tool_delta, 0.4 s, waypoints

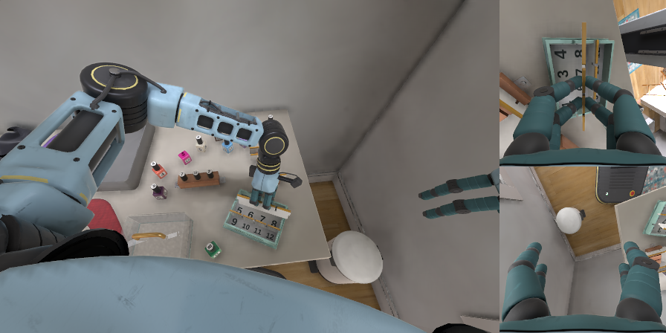R 389 346 114, 0 100 0, -97 0 23, 112, tips 19 -66 131, 19 66 131, -19 66 131, -19 -66 131. L 30 551 215, -7 94 -34, -37 -34 -86, 0, tips 19 8 129, 19 -5 130, -19 -5 130, -19 8 130. Base. Camera 641, -2 85 53, 100 2 0

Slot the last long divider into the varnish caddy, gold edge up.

R500500500500500500500t500500500i500500500m500500500r500500500 L492495509499498501501t500474482i500538467m500540465r500461467 B500500500
